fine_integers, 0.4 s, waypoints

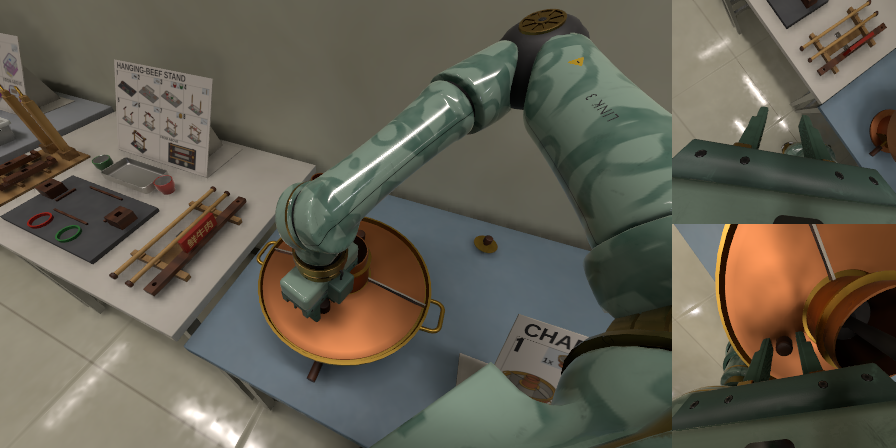R 344 -122 198, 2 0 -100, 39 -92 1, 33. L 446 338 324, 46 -9 -88, -18 -98 0, 44. Base. Head -28 47. Camera 139 -37 626, 60 -32 -73, -47 -88 0
34381,-12233,19792,30761,6290,327,3283,44647,33760,32353,29931,-2669,7467,4408,0,0,0,-4894,8198

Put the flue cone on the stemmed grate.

34472,-12205,20052,30737,6294,342,3283,44651,33738,32350,29932,-2671,7464,4408,0,0,0,-4880,8186
